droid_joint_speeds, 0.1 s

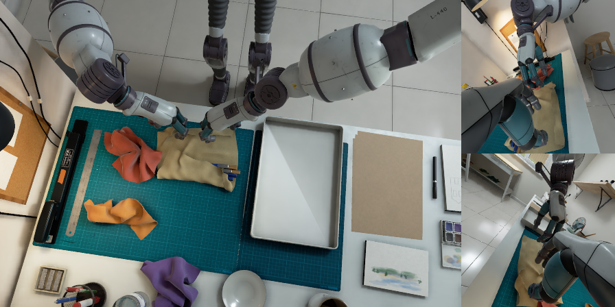R joints 36 41 -32 107 74 -68 -49, 582 -149 90, 7 6 -100, 18 98 8, 49, tips 21 23 153, 30 93 155, 5 93 155. L joints 107 36 -132 112 29 -18 58, 567 11 90, 3 -6 -100, -46 88 -7, 50, tips 21 -23 153, 30 -93 154, 5 -93 154. Torso joints 529. Base. Camera 924 78 1038, -29 -3 -96, -14 99 1

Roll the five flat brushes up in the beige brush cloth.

[-0.04, -0.02, -0.03, -0.06, -0.05, 0.14, -0.30, 0.60, 0.001, 0.021, 0.000, 0.000, -0.016, 0.000, 0.000, -0.016, 0.000, -0.18, 0.02, 0.11, 0.02, -0.35, -0.18, -0.15, 0.61, -0.001, -0.017, 0.000, 0.000, 0.000, 0.000, 0.000, 0.000, 0.000, 0.000, 0.000, 0.000, 0.00]
